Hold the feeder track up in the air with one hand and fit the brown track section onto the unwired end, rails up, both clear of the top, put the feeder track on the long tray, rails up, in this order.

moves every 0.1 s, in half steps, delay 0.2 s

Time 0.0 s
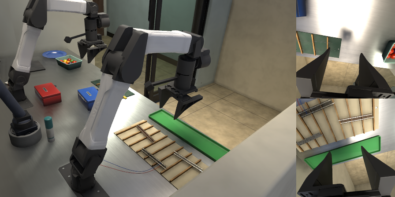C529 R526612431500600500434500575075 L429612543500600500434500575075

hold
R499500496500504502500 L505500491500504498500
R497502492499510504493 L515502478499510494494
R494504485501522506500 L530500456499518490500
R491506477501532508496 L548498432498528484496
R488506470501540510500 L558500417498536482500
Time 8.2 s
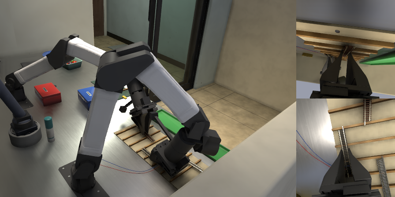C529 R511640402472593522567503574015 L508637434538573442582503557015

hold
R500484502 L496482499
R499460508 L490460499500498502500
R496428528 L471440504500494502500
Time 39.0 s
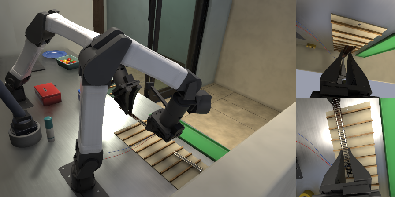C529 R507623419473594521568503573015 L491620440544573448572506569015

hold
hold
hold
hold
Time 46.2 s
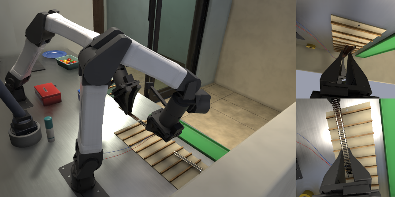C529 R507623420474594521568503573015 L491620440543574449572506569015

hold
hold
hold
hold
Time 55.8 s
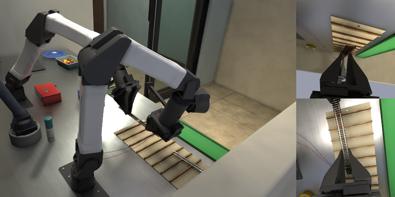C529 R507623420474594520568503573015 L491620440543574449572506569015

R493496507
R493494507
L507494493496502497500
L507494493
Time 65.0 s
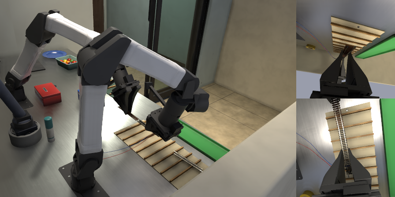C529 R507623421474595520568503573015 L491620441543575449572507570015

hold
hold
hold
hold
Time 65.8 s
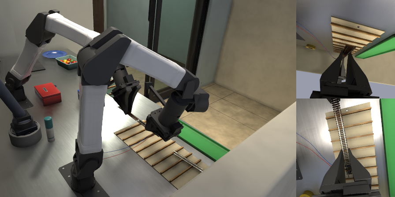C529 R507623421474595520568503573015 L491620441543575449572507570015

hold
hold
hold
hold
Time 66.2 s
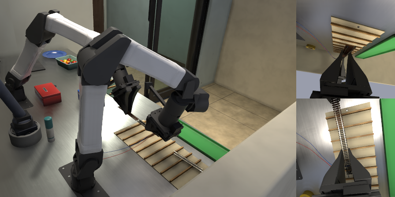C529 R507623421474595520568503573015 L491620441543575449572507570015

hold
hold
hold
hold
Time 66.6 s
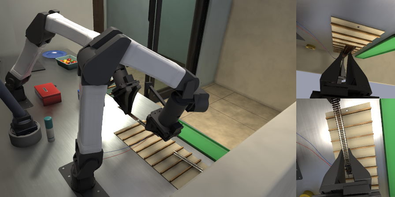C529 R507623421474595520568503573015 L491620441543575449572507570015

hold
hold
hold
hold
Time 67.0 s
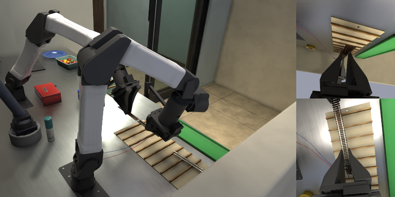C529 R507623421474595520568503573015 L491620441543575449572507570015

hold
hold
hold
hold
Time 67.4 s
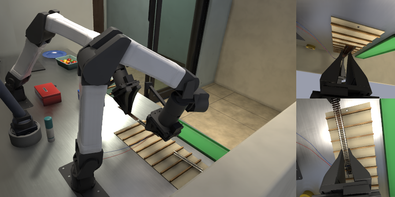C529 R507623421474595520568503573015 L491620441543575449571507570015

hold
hold
hold
hold
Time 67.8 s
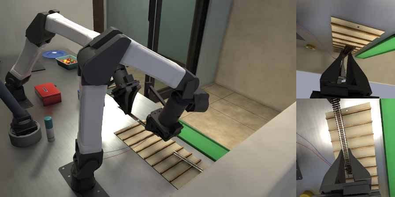C529 R507623421474595520568503573015 L491620441543575449571507570015

hold
hold
hold
hold
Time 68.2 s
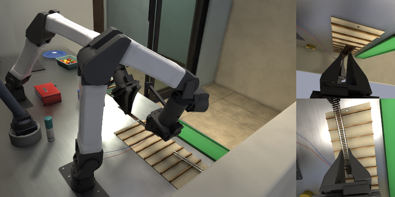C529 R507623421474595520568503573015 L491620441543575449571507570015

hold
hold
hold
hold
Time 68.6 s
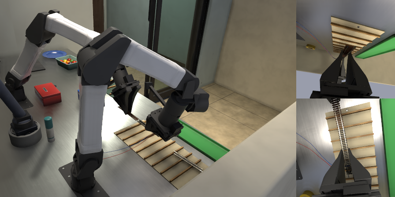C529 R507623421474595520568503573015 L491620441543575449571507570015

hold
R485494508507502509500 L516488486494504487500
R481492509508502513500 L527480481491506481500
R474486513512502518500 L533472476489506476500
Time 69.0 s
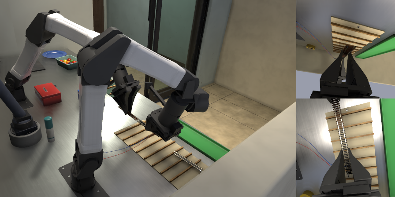C529 R507624421474594520568503573015 L491621441543574449572506569015

R468482516511502520500 L540464471487506476500
R463478517513502522500 L547456466486508472500
R457476520515502524500 L555448463484508468500
R453472520515502526500 L560442456483510465500
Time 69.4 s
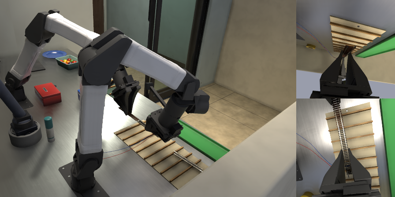C529 R506624421473594522568503573015 L492620440544573448572505569015

R449468521516502528500 L568434449481510461500
R444464523518502533500 L572426445478512455500
R442462522517502535500 L577420442476512452500
R440458526519502537500 L583414439475514448500
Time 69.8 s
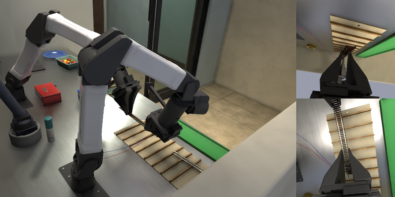C529 R506624421472593523569503573015 L492620439544573448573505568015

R436456528521502539500 L588408435473514446500
L588408435471514444500
R436454526
hold
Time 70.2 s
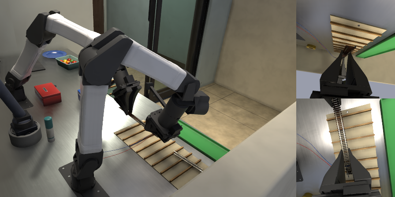C529 R506624421471593523568503573015 L492620439544573448573505568015

R436454528
hold
hold
hold
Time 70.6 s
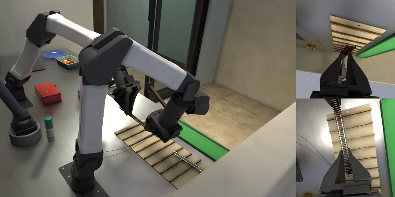C529 R506624421471593523568503573015 L492620439544573448573505568015

hold
hold
hold
hold
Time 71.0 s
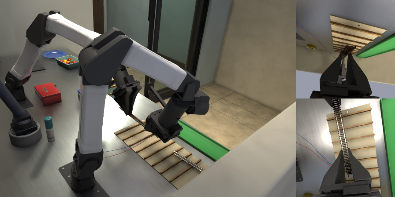C529 R506624421471593523568503573015 L492620439544573448573505568015

hold
hold
hold
hold
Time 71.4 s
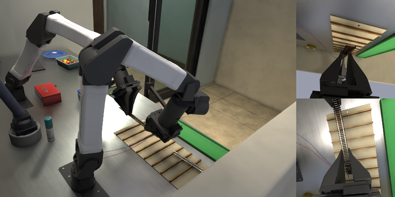C529 R506624421471593523568503573015 L492620439544573448573505568015

hold
hold
hold
hold
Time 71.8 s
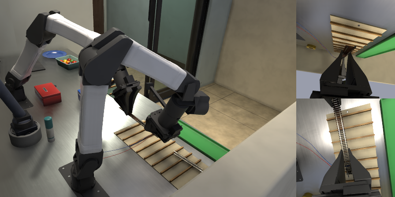C529 R506624421471593523568503573015 L492620439544573448573505568015

hold
hold
hold
hold
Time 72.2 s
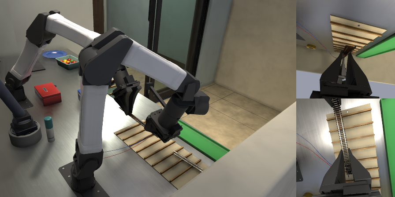C529 R506624421471593523568503573015 L492620439544573448573505568015

hold
R447464521516502530500 L571426449478510455500
R460474515511502522500 L556446461483508465500
R472482510508500515500 L542464473487504476500
